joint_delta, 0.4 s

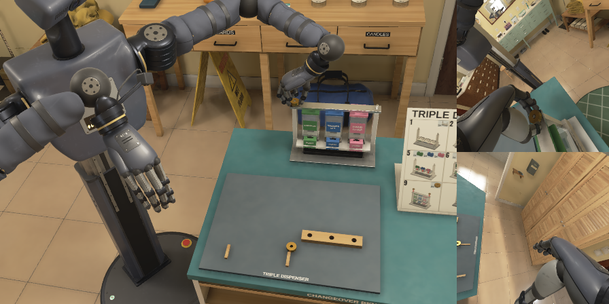R joints 111 30 -79 112 -102 98 -100, 484 -58 445, 0 0 -100, 100 0 0, 96, tips 15 -12 123, 21 106 124, 4 106 125, -13 107 122, -28 104 102. L joints 73 92 -82 91 114 -109 -139, 297 526 210, 1 0 -100, 77 64 1, 20, tips 14 -29 124, 24 -64 125, 6 -65 125, -10 -43 56, -22 -42 51. Torso joints 835. Base. Camera 1115 -275 1123, -60 39 -70, 63 77 -12

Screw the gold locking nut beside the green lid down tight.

R500500500499500499499500 L500489505506478480472508t500505500i500496500m500495500r500500500l500500500 B500500500
